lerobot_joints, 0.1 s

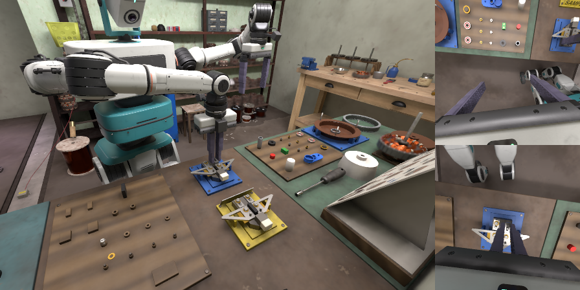R joints 99 -7 -100 78 -78 81 96, 407 108 41, 0 0 -100, 23 97 0, 15. L joints 146 82 -113 116 -69 115 -143, 315 401 219, 0 0 -100, 0 -100 0, 128. Torso joints 334. Base. Camera 832 -282 444, -62 59 -52, 68 74 2
{"right_j1.pos": 99.3, "right_j2.pos": -6.9, "right_j3.pos": -100.5, "right_j4.pos": 77.7, "right_j5.pos": -78.2, "right_j6.pos": 80.8, "right_j7.pos": 96.3, "right_grip.pos": 12, "left_j1.pos": 145.5, "left_j2.pos": 82.5, "left_j3.pos": -113.2, "left_j4.pos": 115.8, "left_j5.pos": -68.7, "left_j6.pos": 115.4, "left_j7.pos": -143.2, "left_grip.pos": 100, "t1.pos": 333.7, "forward.pos": 0.0, "left.pos": 0.0, "turn_left.pos": 0.0}

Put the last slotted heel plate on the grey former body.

{"right_j1.pos": 98.8, "right_j2.pos": -7.0, "right_j3.pos": -100.9, "right_j4.pos": 77.7, "right_j5.pos": -78.7, "right_j6.pos": 80.4, "right_j7.pos": 96.4, "right_grip.pos": 0, "left_j1.pos": 145.5, "left_j2.pos": 82.5, "left_j3.pos": -113.2, "left_j4.pos": 115.9, "left_j5.pos": -68.7, "left_j6.pos": 115.4, "left_j7.pos": -143.2, "left_grip.pos": 100, "t1.pos": 333.7, "forward.pos": -0.1, "left.pos": 0.0, "turn_left.pos": 0.0}
